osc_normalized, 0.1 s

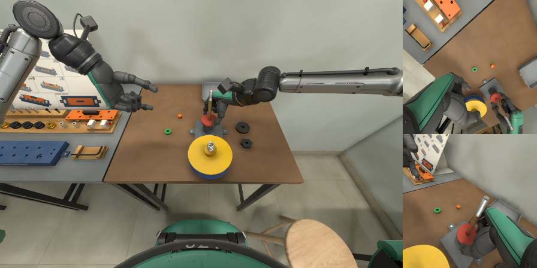R 485 -30 901, -17 34 -93, 91 42 -1, 33, tips 16 14 124, 15 80 125, 7 44 66, -10 42 59, -22 41 53. L 456 145 1013, 1 -91 -42, 1 -42 91, 35, tips 15 -12 125, 15 -81 126, 6 -44 74, -10 -40 66, -22 -39 60. Base. Head 0 45. Camera 142 0 1268, 60 0 -80, 0 -100 0

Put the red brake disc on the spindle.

[-0.005, 0.000, -0.046, 0.000, 0.000, 0.000, 0.62, 0.000, 0.000, 0.000, 0.000, 0.000, 0.000, 0.000, 0.000, 0.000, 0.000, 0.000, 0.000, 0.000, 0.000, 0.000, 0.000, 0.000, 0.000, 0.000, 0.000, 0.000, 0.26, 0.000, 0.000, 0.000, 0.000, 0.000, 0.000, 0.000, 0.000, 0.000, 0.000, 0.000, 0.000, 0.000, 0.000, 0.000, 0.000, 0.000, 0.000, 0.000, 0.000]
